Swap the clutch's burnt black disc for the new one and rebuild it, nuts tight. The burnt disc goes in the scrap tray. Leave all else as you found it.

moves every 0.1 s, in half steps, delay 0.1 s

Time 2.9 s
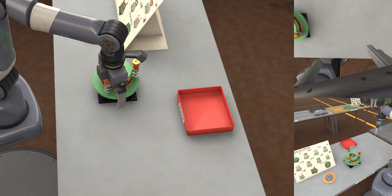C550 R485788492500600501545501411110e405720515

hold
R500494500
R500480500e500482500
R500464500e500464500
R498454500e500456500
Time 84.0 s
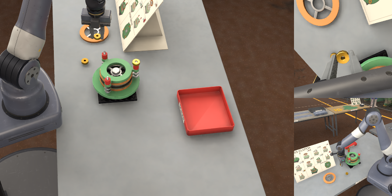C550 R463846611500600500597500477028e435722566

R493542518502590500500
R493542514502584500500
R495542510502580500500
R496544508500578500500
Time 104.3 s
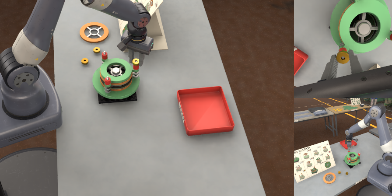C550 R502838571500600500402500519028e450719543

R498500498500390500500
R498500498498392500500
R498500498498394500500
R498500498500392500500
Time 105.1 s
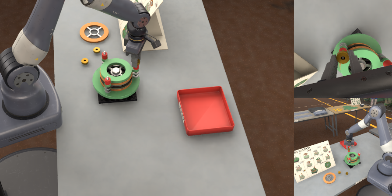C550 R502837571500600500489500401028e450719543

R498500498498392500500
R498500498498392500500
R498500498498390500500
R498500498498392500500
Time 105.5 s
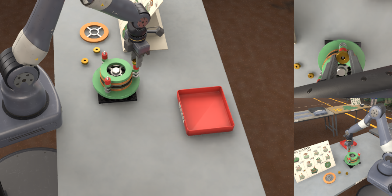C550 R502837571500600501565501424028e450719543

R498500498498392498500
R498500498498394498500
R498500498498392500500
R498500500498392500500
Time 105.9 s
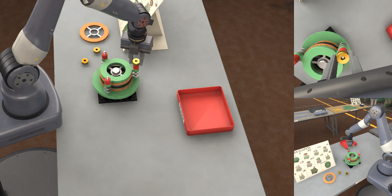C550 R502837571500600501600500497028e450719543

R498500500498394498500
R498500500498394500500
R498500498500392500500
R498498498500392500500
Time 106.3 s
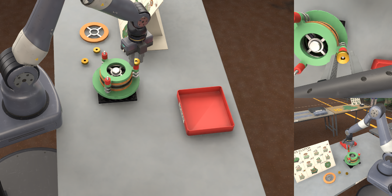C550 R503837571500600500571500571028e450719543

R498498498498392500500
R498498498498392500500
R498498498498398500500
R498500498498438500500
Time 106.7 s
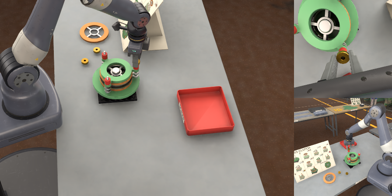C550 R503837571500600500497500600028e449719543

R498500498498478500500
hold
hold
R498500498500500500510
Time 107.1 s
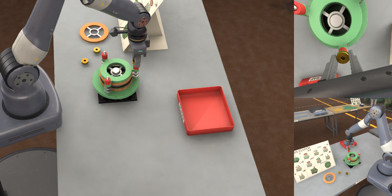C550 R503837571500600500478500598028e450719543

hold
hold
hold
R500498500500508500500
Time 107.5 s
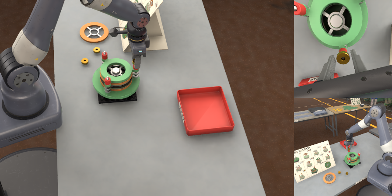C550 R502837571500600501478500598038e450719543

R500498500500546500500
R500498498500588500500
R498498498500604500500
R498498498500608500500
